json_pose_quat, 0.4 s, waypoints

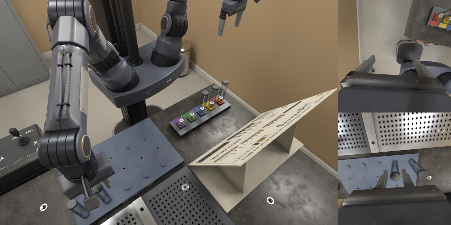R 495 -484 120, 0 0 -100, -12 -99 0, 39. L 311 300 239, 0 0 -100, 0 -100 0, 110. Base. Camera 762 -464 664, -48 43 -77, 67 74 0
{"right": {"position": [0.495, -0.484, 0.120], "rotation": [0.000, -0.998, 0.059, 0.000], "gripper": 0.039}, "left": {"position": [0.311, 0.300, 0.239], "rotation": [0.000, -1.000, 0.000, 0.001], "gripper": 0.110}, "base": [0.000, 0.000, 0.000]}

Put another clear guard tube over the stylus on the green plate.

{"right": {"position": [0.494, -0.485, 0.119], "gripper": 0.000}, "left": {"rotation": [0.000, -1.000, 0.000, 0.000]}}
